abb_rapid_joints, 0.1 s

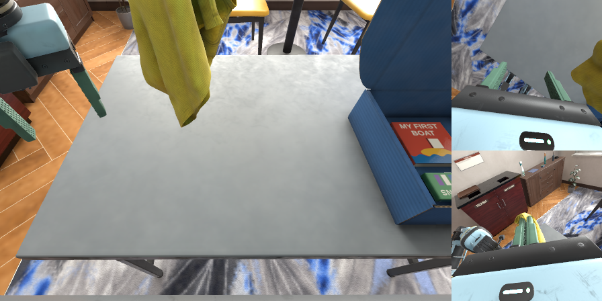R joints 149 15 -58 77 88 -63 19, 558 65 553, 54 78 -33, 82 -57 1, 2. L joints 141 50 -82 119 -70 103 -79, 425 217 199, 0 1 -100, 49 -87 -1, 79. Torso joints 304. Base. Head 0 54. Camera 218 0 414, 58 0 -81, 0 -100 0
T_ROB_R: MoveAbsJ [149.4,14.7,-58.3,77.0,87.6,-63.0,18.6], vmax, fine, tool0;
T_ROB_R: g_MoveTo 2.1;
T_ROB_L: MoveAbsJ [140.6,50.3,-82.1,118.9,-70.1,103.1,-79.0], vmax, fine, tool0;
T_ROB_L: g_MoveTo 79.2;
Set_torso [303.6];
Set_base [0.0,0.0,0.0];
Set_head [-0.1,54.5];

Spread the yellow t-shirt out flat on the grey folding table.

T_ROB_R: MoveAbsJ [149.4,7.5,-59.1,66.3,86.9,-61.5,13.6], vmax, fine, tool0;
T_ROB_R: g_MoveTo 0.0;
Set_head [-0.1,54.4];
